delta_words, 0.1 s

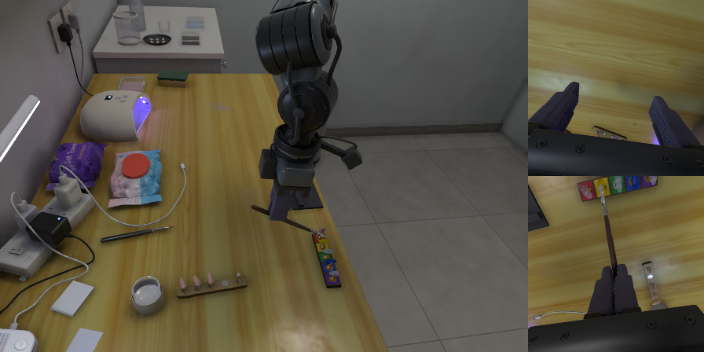R 53 426 436, -11 99 -1, 11 0 -99, 7. L 70 424 51, -12 99 -2, 16 0 -99, 94. Base. Camera 540, 4 63 78, 100 -7 0

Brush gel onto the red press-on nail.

R down 5 tipaway 0 close 1 L right 1 tipaway 0 B500500500
